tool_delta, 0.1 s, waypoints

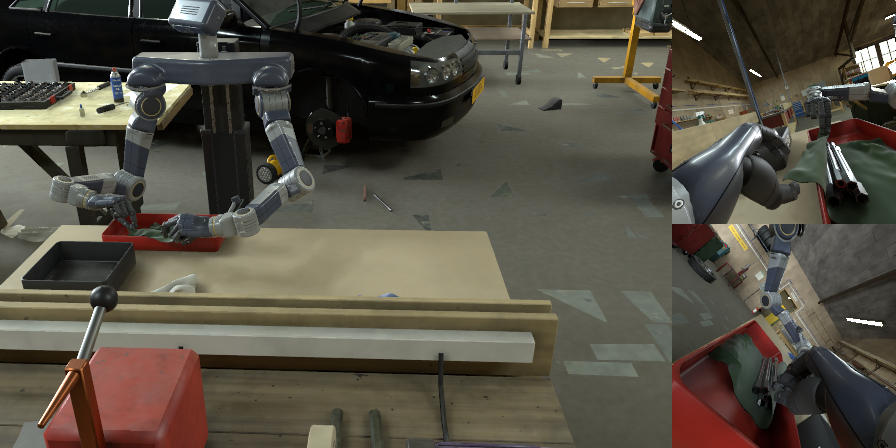R -639 862 1837, 54 80 -28, 84 -55 5, 0, tips 15 41 125, 22 53 126, 6 49 126, -10 43 56, -22 42 51. L -478 853 1734, -64 71 30, 77 61 19, 41, tips 15 -19 125, 24 -75 126, 6 -75 126, -10 -41 66, -21 -39 59. Base. Camera 1744, 0 43 90, 100 1 0

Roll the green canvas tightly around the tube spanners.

R499500500500501500500t504528488i498486494m498485491r500500500l501499501 L500503501498495502487t500493500i500508500m500507500r500500500l500500500 B499500500
